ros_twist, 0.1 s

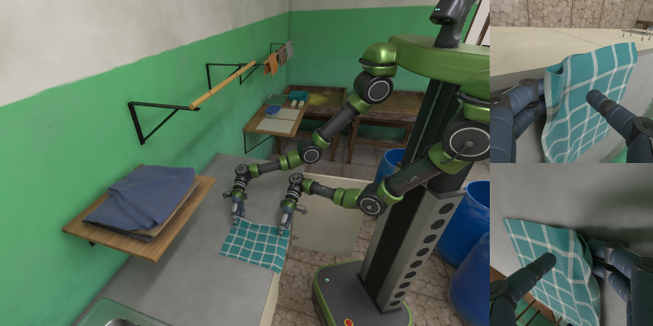R 702 -148 944, 18 55 -82, -42 -71 -57, 32, tips 0 -25 145, 12 24 146, -12 24 147. L 513 -37 944, 40 44 -80, 42 69 59, 31, tips 0 25 145, 12 -23 147, -12 -23 146. Base. Camera 774 696 1838, -12 -82 -56, -98 18 -5

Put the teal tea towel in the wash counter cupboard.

right_twist: {linear: {x: -0.032, y: -0.056, z: 0.003}, angular: {x: 0.00, y: 0.00, z: 0.00}}
right_gripper: {position: 0.032}
right_thumb: {thumb_x: 0.000, thumb_y: 0.000, thumb_z: 0.000}
right_index: {index_x: 0.000, index_y: 0.000, index_z: 0.000}
right_middle: {middle_x: 0.000, middle_y: 0.000, middle_z: 0.000}
left_twist: {linear: {x: -0.035, y: -0.045, z: 0.005}, angular: {x: 0.00, y: 0.01, z: -0.36}}
left_gripper: {position: 0.032}
left_thumb: {thumb_x: 0.000, thumb_y: 0.000, thumb_z: 0.000}
left_index: {index_x: 0.000, index_y: 0.000, index_z: 0.000}
left_middle: {middle_x: 0.000, middle_y: 0.000, middle_z: 0.000}
cmd_vel: {linear: {x: 0.000, y: 0.000}, angular: {z: 0.00}}
